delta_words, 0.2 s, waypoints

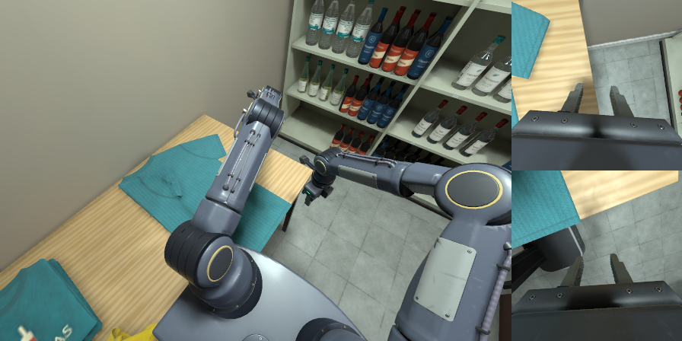R 212 695 366, 0 100 0, 77 0 64, 45. L -1 696 761, -25 92 30, 77 0 64, 46. Base. Head 34 54. Camera 1597, 0 82 58, 100 0 0

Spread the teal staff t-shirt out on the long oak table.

R left 21 down 13 away 4 close 3 L left 44 down 13 near 3 tipaway 0 close 3 B500500500 E499500
